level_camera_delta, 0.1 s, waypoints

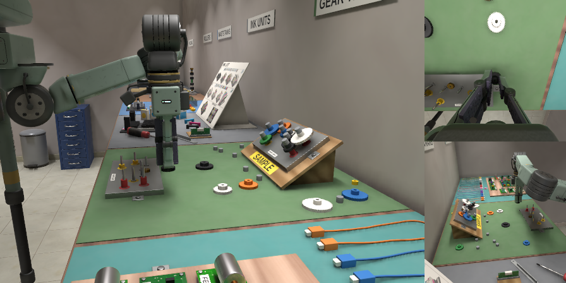R -92 198 684, 1 100 -1, 20 -1 -98, 13. Base. Camera 1102, 0 23 97, 100 0 0

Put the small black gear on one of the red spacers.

R427481510501499501487 B500500500
